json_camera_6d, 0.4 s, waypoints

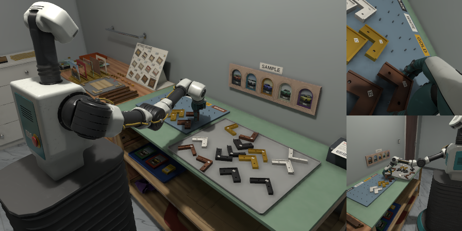R 126 -2 1453, 6 87 49, 13 -50 86, 69, tips 15 5 125, 24 89 126, 6 89 125, -10 42 56, -22 41 51. Base. Camera 754, -6 -88 -47
{"arm": {"position": [0.126, -0.002, 1.453], "rotation": [-0.990, -0.011, 0.140, 0.126, -0.495, 0.860], "gripper": 0.069, "thumb": [0.015, 0.005, 0.125], "index": [0.024, 0.089, 0.126], "middle": [0.006, 0.089, 0.125], "ring": [-0.010, 0.042, 0.056], "little": [-0.022, 0.041, 0.051]}, "base": [0.000, 0.000, 0.000]}

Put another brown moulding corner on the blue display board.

{"arm": {"position": [0.120, 0.001, 1.465], "rotation": [-0.994, 0.002, 0.107, 0.092, -0.504, 0.859], "gripper": 0.054, "thumb": [0.017, 0.042, 0.119], "index": [0.022, 0.071, 0.125], "middle": [0.006, 0.070, 0.122], "ring": [-0.010, 0.043, 0.056], "little": [-0.021, 0.041, 0.052]}, "base": [0.000, 0.000, 0.000]}
